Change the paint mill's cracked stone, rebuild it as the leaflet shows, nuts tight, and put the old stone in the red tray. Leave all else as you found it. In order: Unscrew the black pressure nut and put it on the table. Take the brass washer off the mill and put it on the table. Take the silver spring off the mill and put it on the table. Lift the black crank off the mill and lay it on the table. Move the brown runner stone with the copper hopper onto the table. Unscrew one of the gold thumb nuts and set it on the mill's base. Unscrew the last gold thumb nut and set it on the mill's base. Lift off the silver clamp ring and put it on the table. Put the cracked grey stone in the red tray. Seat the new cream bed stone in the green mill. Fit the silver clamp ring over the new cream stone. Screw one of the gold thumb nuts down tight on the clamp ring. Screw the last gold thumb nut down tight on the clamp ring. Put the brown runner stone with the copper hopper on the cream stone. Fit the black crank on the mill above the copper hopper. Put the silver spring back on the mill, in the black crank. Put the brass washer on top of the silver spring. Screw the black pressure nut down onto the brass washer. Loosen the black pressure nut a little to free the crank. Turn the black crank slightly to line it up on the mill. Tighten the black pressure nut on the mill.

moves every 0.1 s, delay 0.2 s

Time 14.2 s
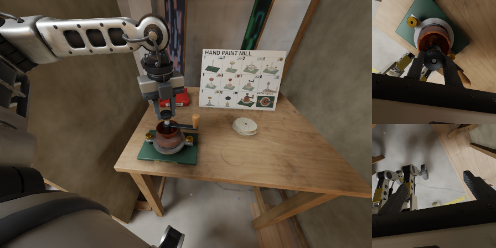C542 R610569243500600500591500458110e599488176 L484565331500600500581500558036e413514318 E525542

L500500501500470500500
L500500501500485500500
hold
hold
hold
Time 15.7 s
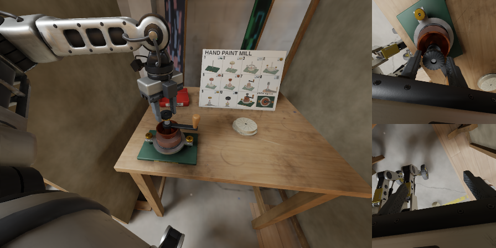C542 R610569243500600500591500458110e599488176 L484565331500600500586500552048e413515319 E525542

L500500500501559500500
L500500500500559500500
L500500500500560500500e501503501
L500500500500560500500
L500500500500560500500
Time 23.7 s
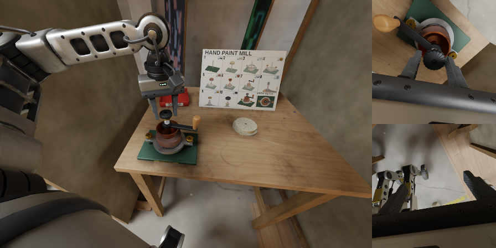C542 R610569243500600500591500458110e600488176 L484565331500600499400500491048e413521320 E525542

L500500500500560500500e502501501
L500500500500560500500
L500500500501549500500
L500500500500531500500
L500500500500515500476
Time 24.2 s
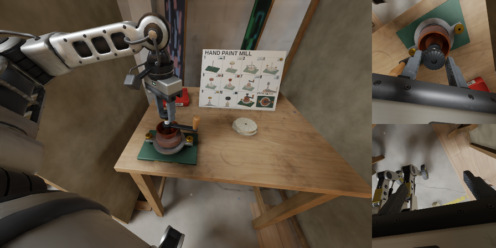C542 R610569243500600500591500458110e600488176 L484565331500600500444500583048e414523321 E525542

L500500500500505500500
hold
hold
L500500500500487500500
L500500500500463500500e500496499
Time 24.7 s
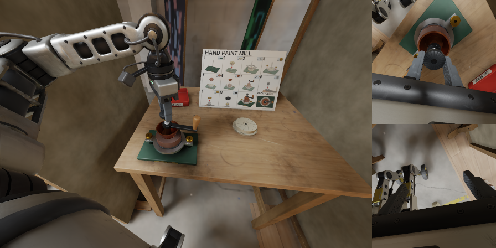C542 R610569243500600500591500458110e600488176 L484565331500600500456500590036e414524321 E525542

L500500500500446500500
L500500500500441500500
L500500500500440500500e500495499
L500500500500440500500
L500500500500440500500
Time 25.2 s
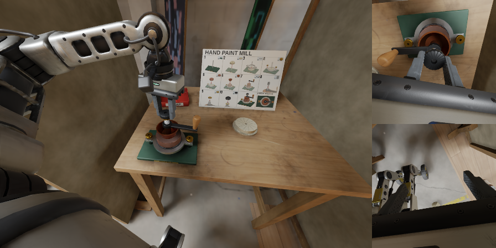C542 R610569243500600500591500458110e600488176 L484565331500600500402500519036e414522321 E525542

L500500500500440500500e501496499
L501500500500441500500
L501500500500441500500
L501500500500440500500e501494499
L501500500500440500500
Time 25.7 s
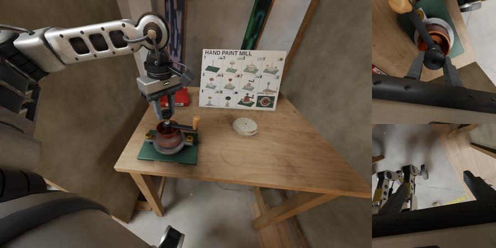C542 R610569243500600500591500458110e600488176 L484565331500600500440500420036e413520320 E525542

L501500500500440500500
L501500500500440500500
L501500500500440500500e500493498
L501500501500441500500
L501500501500441500500
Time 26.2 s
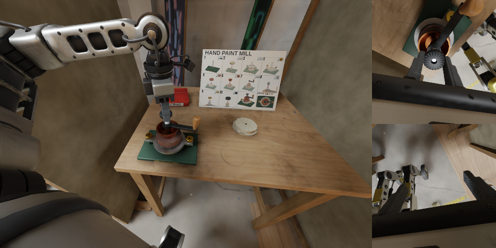C542 R610569243500600500591500458110e600488176 L484565331500600500547500412036e413517319 E525542

L501500501500440500500
L501500501500440500500e500495499
L501500501500440500500
L501500501500440500500
L500500501500440500500e500494498
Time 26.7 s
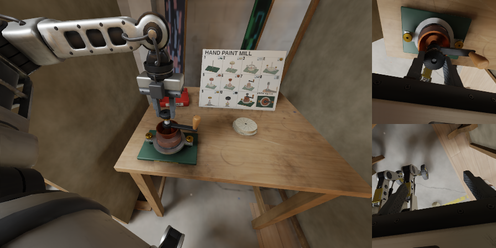C542 R610569243500600500591500458110e600488176 L484565331500600500600500504036e413515319 E525542

L500500501500440500500
L500500501500440500500
L500500501500451500500
L500500501500469500500
L500500501500485500500
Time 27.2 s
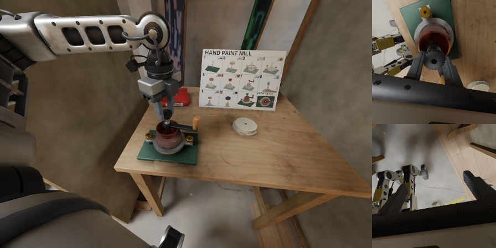C542 R610569243500600500591500458110e599488176 L484565331500600500545500589036e413513318 E525542

L500500501500494500500
hold
hold
L500500501500501500512
hold
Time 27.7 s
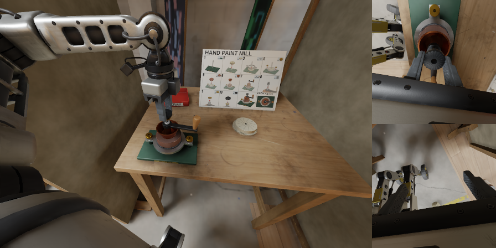C542 R610569243500600500591500458110e600488176 L484565331500600500532500595036e413513318 E525542

hold
hold
L500500499500504500500
L500500499500525500500e499498499
L500500500500547500500
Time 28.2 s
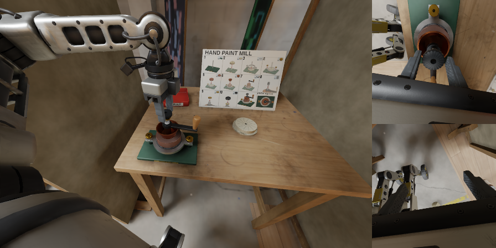C542 R610569243500600500591500458110e600488176 L484565331500600500534500594048e413513318 E525542

L500500500500558500500
L500500500500560500500
L499500500500560500500
L500500500500559500500e498502500
L500500500500559500500
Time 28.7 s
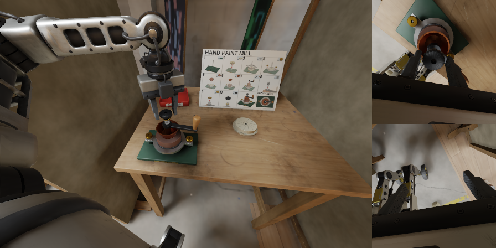C542 R610569243500600500591500458110e599488176 L484565331500600500598500520048e413515319 E525542

L500500500500560500500
L500501501500560500500
L500500500500559500500e500503501
L500500500500559500500
L500500500500560500500
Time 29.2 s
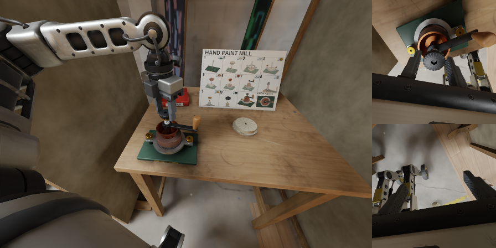C542 R610569243500600500591500458110e600488176 L484565331500600500561500421048e413517319 E525542

L500500500500560500500
L500500500500560500500e499501500
L500500500500560500500
L500500500500559500500
L500500500499559500500
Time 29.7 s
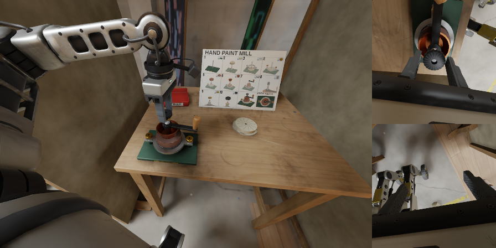C542 R610569243500600500591500458110e600488176 L484565331500600500454500411048e413519320 E525542

L500500500499560500500
L500500500500560500500e501503501
L500500500500560500500
L500500500500559500500e499501500
L500500500500559500500
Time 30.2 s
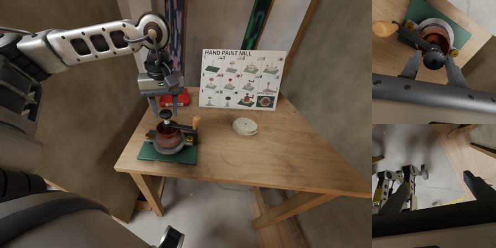C542 R610569243500600500591500458110e600488176 L484565331500600500400500503048e414522321 E525542

L500500500500560500500
L500500500500557500500
L500500500500540500500
L500500500500522500476e501498500
L500500500500510500500
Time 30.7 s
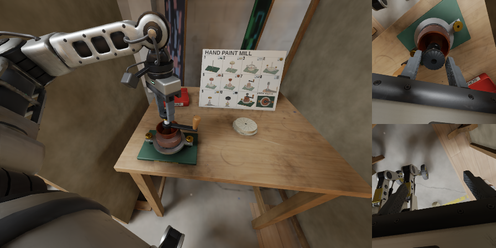C542 R610569243500600500591500458110e600488176 L484565331500600500448500586048e414524321 E525542

hold
hold
L500500500500495500500
L500500500500475500500
L500500500500453500500
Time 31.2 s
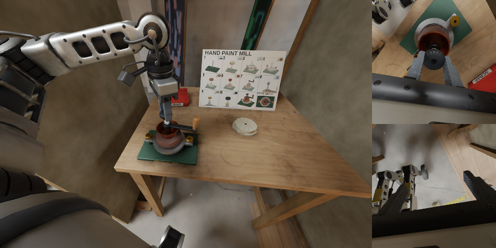C542 R610569243500600500591500458110e600488176 L484565331500600500454500589036e414523321 E525542

L500500500500442500500
L500500500500440500500e499494498
L500500500500440500500
L500500500500441500500
L500500500500441500500
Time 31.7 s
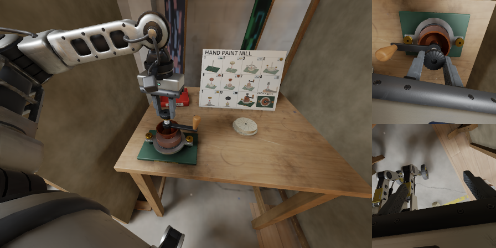C542 R610569243500600500591500458110e599488176 L484564331500600500400500508036e413521320 E525542

L501500500500440500500e500495499
L501500500500440500500
L501500500500440500500
L501500500500440500500e500495499
L501500500500440500500
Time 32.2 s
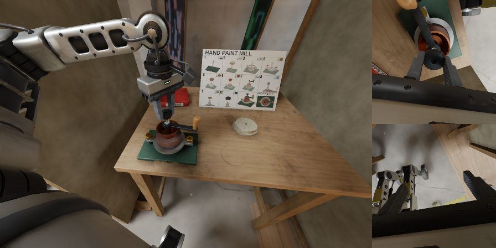C542 R610569243500600500591500458110e600488176 L484564331500600500450500413036e413520320 E525542

L501500500500441500500
L501500500500441500500e500496499
L501500500500440500500
L501500501500440500500
L501500501500440500500e500493498
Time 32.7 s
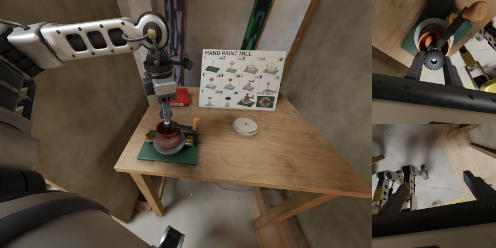C542 R610569243500600500591500458110e600488176 L484565331500600500556500417036e413518319 E525542

L501500501500440500500
L501500501500440500500
L501500501500440500500
L500500501500441500500e500494498
L500500501500441500500
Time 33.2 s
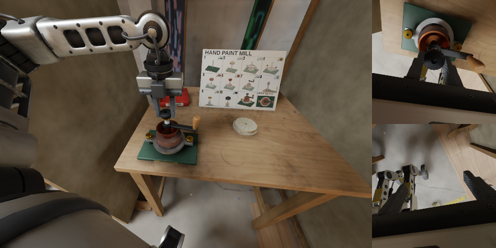C542 R610569243500600500591500458110e600488176 L484564331500600500599500515036e413515319 E525542

L500500501500440500500
L500500501500443500500
L500500501500459500500
L500500501500477500500
L500500501500490500500e500496499
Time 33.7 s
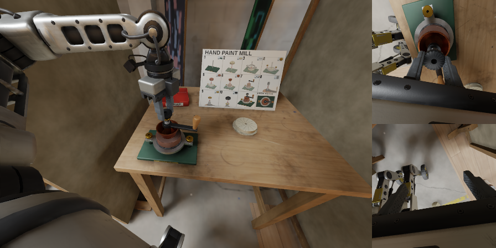C542 R610569243500600500591500458110e599488176 L484564331500600500540500591036e413513318 E525542

hold
hold
hold
L500500501500501500512
hold
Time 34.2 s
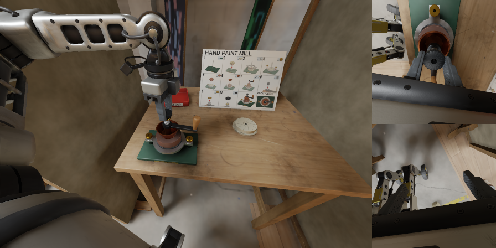C542 R610569243500600500591500458110e600488176 L484564331500600500532500595036e413512318 E525542

L500501500500500500500
hold
L500500499500504500500
L500500500500525500500
L500500500500548500500
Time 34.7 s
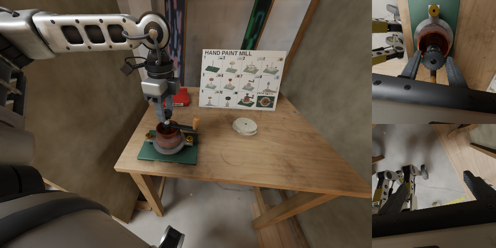C542 R610569243500600500591500458110e600488176 L484565331500600500534500594048e413512318 E525542

L500500500500558500500
L500500500500559500500e500503501
L500500500500559500500
L500500500500560500500
L500500500500560500500
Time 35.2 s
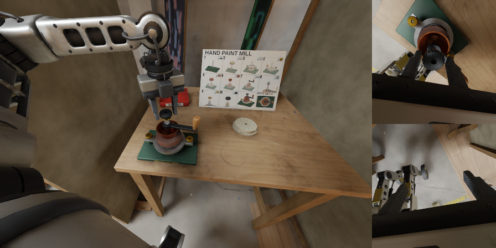C542 R610569243500600500591500458110e600488176 L484565331500600500598500521048e413515319 E525542

L500500500500560500500e501503501
L500500500500560500500
L500500500500559500500
L500500500500559500500e500503501
L500500500500560500500
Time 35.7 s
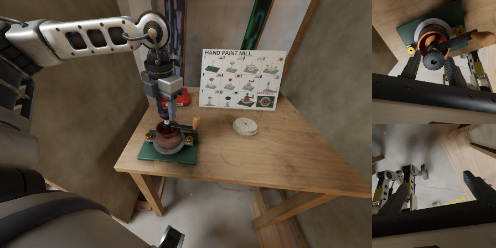C542 R610569243500600500591500458110e600488176 L484564331500600500561500420048e413517319 E525542

L500500500500560500500
L500500500500559500500
L500500500500559500500e499501500
L500500500500560500500
L500500500500560500500
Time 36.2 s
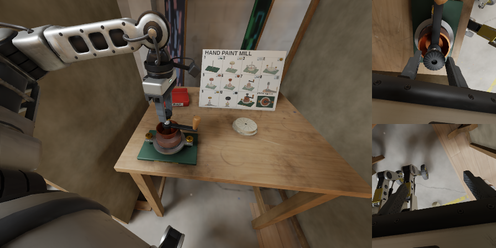C542 R610569243500600500591500458110e600488176 L484565331500600500455500411048e413519320 E525542

L500501500500560500500
L500500500499560500500
L500500500500559500500e502502501
L500500500500559500500
L500500500500560500500
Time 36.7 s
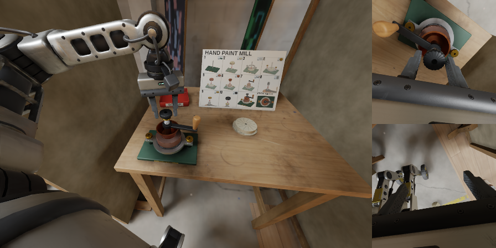C542 R610569243500600500591500458110e600488176 L484565331500600500400500502048e414522321 E525542

L500500500500560500500e502502501
L500500500500556500500
L500500500500540500500
L500500500500523500476
L500500500500510500500
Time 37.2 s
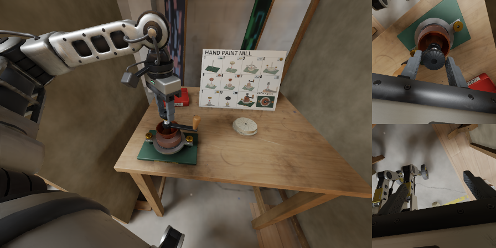C542 R610569243500600500591500458110e600488176 L484564331500600500448500586048e414523321 E525542

hold
hold
L500500500500496500500
L500500500500475500500
L500500500500452500500e500496499
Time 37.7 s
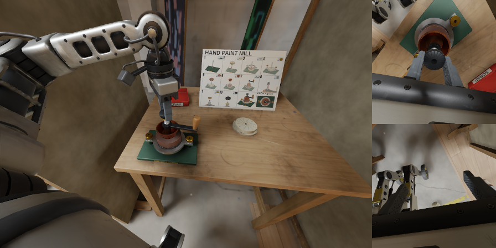C542 R610569243500600500591500458110e599488176 L484564331500600500454500589036e414524321 E525542

L500500500500442500500
L500500500500441500500
L500500500500440500500e498494498
L500500500500440500500
L500500500500440500500
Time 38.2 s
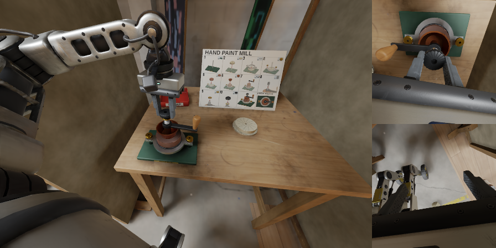C542 R610569243500600500591500458110e600488176 L484564331500600500400500508036e413521320 E525542

L501500500500440500500
L501500500500441500500e500495499
L501500500500441500500
L501500500500440500500
L501500500500440500500e500496499
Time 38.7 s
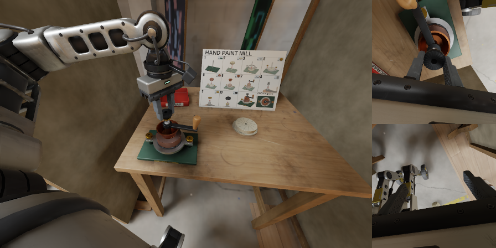C542 R610569243500600500591500458110e600488176 L484564331500600500450500414036e413520320 E525542

L501500500500440500500
L501500500500440500500e499493498
L501500501500440500500
L501500501500441500500
L501500501500441500500
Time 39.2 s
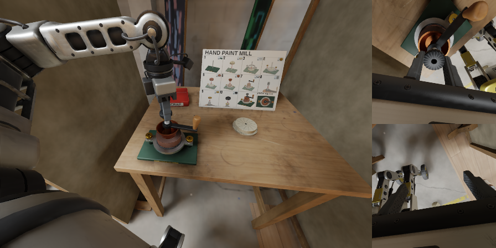C542 R610569243500600500591500458110e600488176 L484564331500600500557500417036e413517319 E525542

L501500501500440500500e501495499
L501500501500440500500
L501500501500440500500
L500500501500440500500e500494498
L500500501501440500500
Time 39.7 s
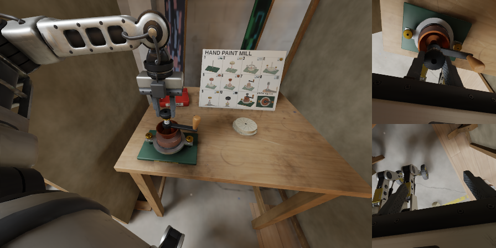C542 R610569243500600500591500458110e600488176 L484564331500600500599500515036e413515319 E525542

L500499501501440500500
L500498501500444500500
L500497501500460500500e501495499
L500497500500477500500
L500498500500490500500
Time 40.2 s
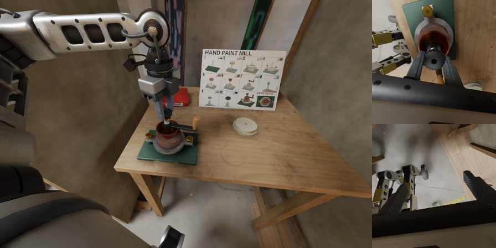C542 R610569243500600500591500458110e599488176 L484564331500600500541500591036e413512318 E525542

hold
hold
L500494500
L499488502
L499488510500502500500
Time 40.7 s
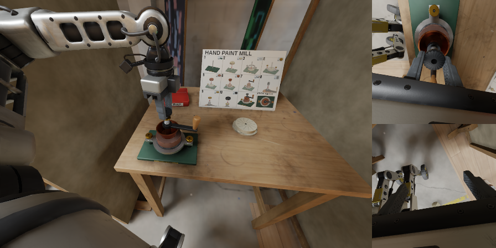C542 R610569243500600500591500458110e600488176 L484562331500600500532500595036e413512318 E525542

L498494519500505500500
L496507532500508500500
L494520543500510500500e505509506
L493530549500511500500e508511508
L493535552501512500500e511513510
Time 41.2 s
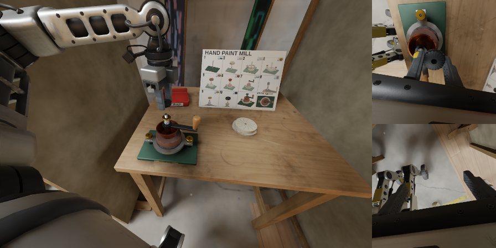C542 R610569243500600500591500458110e600488176 L482563344500600499542501591036e415513319 E525542

L493539552501512500500e514515511
L493541550501512500500
L493543549501511500500
L493544547501511500500
L494542542502510500500
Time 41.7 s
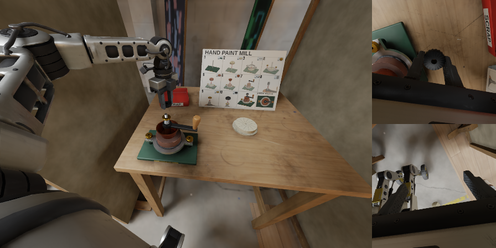C542 R610569243500600500591500458110e599488176 L478584371500600499561501579036e424522326 E525542

L496539535502508500500
L498531522501505500500
L499523510
L500514504
L500508501
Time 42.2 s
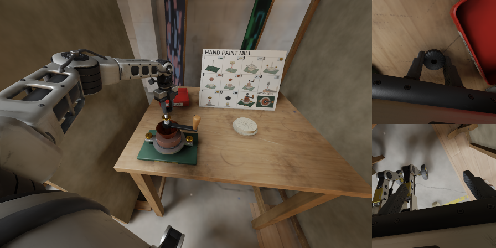C542 R610569243500600500591500458110e599488176 L476602387499600500570500571036e435532330 E525542

hold
hold
hold
L500500500500501500518
hold
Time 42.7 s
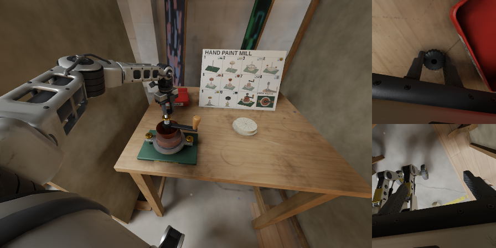C542 R610569243500600500591500458110e599488176 L476605387499600500570500571036e435533330 E525542

hold
hold
L500497500
L500492500
L500483497
L501472493500501500500
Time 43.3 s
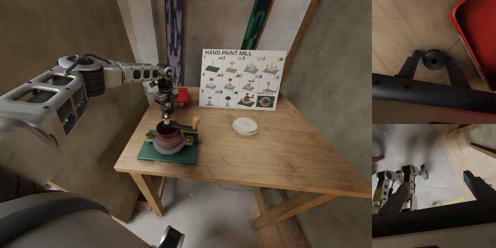C542 R610569243500600500591500458110e599488176 L476604387499600500571500571054e435532330 E525542

L502464483500505500500
L505461469500509499500
L506462458500511500488e473477488
L506464452499512500500
L507466449499513500500
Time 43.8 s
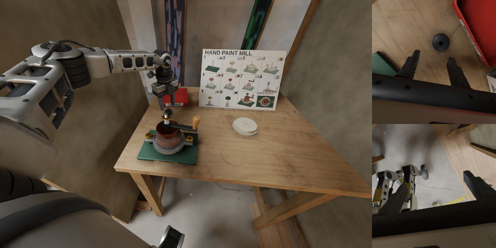C542 R610569243500600500591500458110e600488176 L478587377500600501577499564054e425522326 E525542

L507468448499514500500
L507470447499514500500
L507471447499514500500
L507474450499513501500
L506479457499512501500
